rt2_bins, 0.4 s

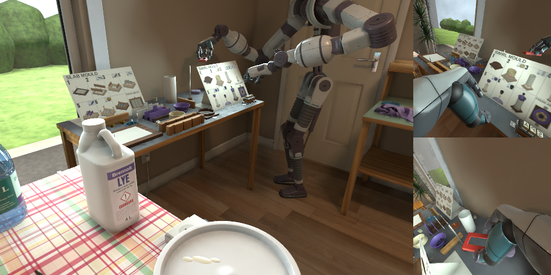R 734 -68 1053, 4 62 -78, 96 -23 -14, 28, tips 22 24 153, 22 91 155, 9 54 84. L 441 308 954, 10 -64 -76, -99 -15 -1, 25, tips 22 -26 153, 22 -89 155, 9 -54 93. Base. Camera 709 1972 1304, 0 -92 -40, -100 0 1

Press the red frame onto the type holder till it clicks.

0 76 167 163 121 123 90 226 128 128 128 128 128 128 128 128 128 128 128 128 128 128 128 201 128 128 128 128 128 128 128 128 128 128 128 128
